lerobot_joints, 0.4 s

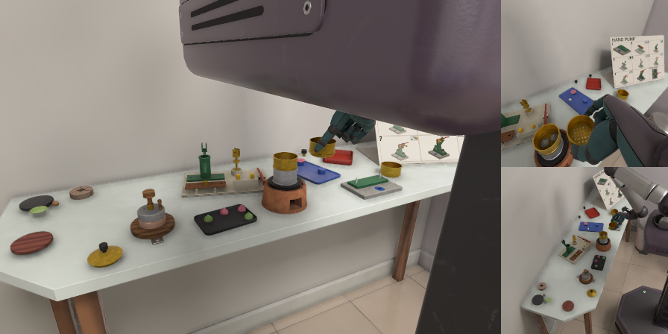R joints 19 73 -25 130 -23 -77 68, 380 -184 161, 47 34 -81, 59 -81 1, 36, tips 15 11 124, 15 79 125, 6 45 62, -10 43 56, -22 42 51. Torso joints 880. Base. Camera -145 239 352, 85 -39 -36, -42 -91 0
{"j1.pos": 18.7, "j2.pos": 72.8, "j3.pos": -25.3, "j4.pos": 130.0, "j5.pos": -23.4, "j6.pos": -76.8, "j7.pos": 68.2, "grip.pos": 37, "thumb_x.pos": 15.2, "thumb_y.pos": 11.3, "thumb_z.pos": 124.4, "index_x.pos": 15.0, "index_y.pos": 79.1, "index_z.pos": 125.5, "middle_x.pos": 6.4, "middle_y.pos": 45.2, "middle_z.pos": 62.3, "ring_x.pos": -10.0, "ring_y.pos": 43.3, "ring_z.pos": 55.7, "little_x.pos": -22.0, "little_y.pos": 41.8, "little_z.pos": 50.7, "t1.pos": 880.3, "forward.pos": 0.0, "left.pos": 0.0, "turn_left.pos": 0.0}

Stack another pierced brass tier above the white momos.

{"j1.pos": 17.6, "j2.pos": 70.9, "j3.pos": -30.0, "j4.pos": 129.8, "j5.pos": -34.4, "j6.pos": -78.6, "j7.pos": 67.7, "grip.pos": 21, "thumb_x.pos": 16.1, "thumb_y.pos": 24.8, "thumb_z.pos": 123.3, "index_x.pos": 16.0, "index_y.pos": 66.2, "index_z.pos": 124.3, "middle_x.pos": 6.4, "middle_y.pos": 44.4, "middle_z.pos": 62.9, "ring_x.pos": -10.1, "ring_y.pos": 43.5, "ring_z.pos": 55.6, "little_x.pos": -21.7, "little_y.pos": 41.8, "little_z.pos": 50.6, "t1.pos": 880.2, "forward.pos": 0.0, "left.pos": 0.0, "turn_left.pos": 0.0}
